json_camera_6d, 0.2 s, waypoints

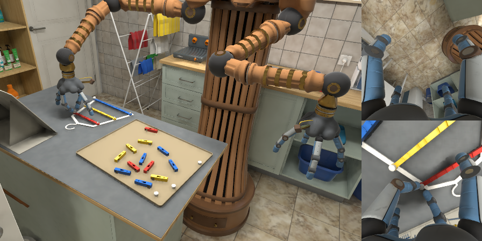R -579 -69 1364, -6 86 51, -40 44 -80, 17, tips 0 -19 178, 116 0 177, 0 18 178, -117 0 176. L 469 131 930, -6 86 51, -94 -21 25, 195, tips 0 110 179, 110 0 179, 0 -110 179, -110 0 179. Base. Camera 704, 6 -86 -50
{"right": {"position": [-0.579, -0.069, 1.364], "rotation": [0.913, 0.255, -0.318, -0.403, 0.443, -0.801], "gripper": 0.017, "thumb": [0.000, -0.019, 0.178], "index": [0.116, 0.000, 0.177], "middle": [0.000, 0.018, 0.178], "ring": [-0.117, 0.000, 0.176]}, "left": {"position": [0.469, 0.131, 0.930], "rotation": [-0.324, 0.463, -0.825, -0.944, -0.210, 0.253], "gripper": 0.195, "thumb": [0.000, 0.110, 0.179], "index": [0.110, 0.000, 0.179], "middle": [0.000, -0.110, 0.179], "ring": [-0.110, 0.000, 0.179]}, "base": [0.000, 0.000, 0.000]}

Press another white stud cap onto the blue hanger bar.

{"right": {"position": [-0.569, -0.072, 1.350], "rotation": [0.913, 0.253, -0.319, -0.402, 0.444, -0.801], "gripper": 0.020, "thumb": [0.000, -0.020, 0.179], "index": [0.133, 0.000, 0.167], "middle": [0.000, 0.019, 0.178], "ring": [-0.136, 0.000, 0.165]}, "left": {"position": [0.469, 0.131, 0.930], "rotation": [-0.324, 0.462, -0.826, -0.944, -0.211, 0.252], "gripper": 0.195, "thumb": [0.000, 0.110, 0.179], "index": [0.110, 0.000, 0.179], "middle": [0.000, -0.110, 0.179], "ring": [-0.110, 0.000, 0.179]}, "base": [0.000, 0.000, 0.000]}
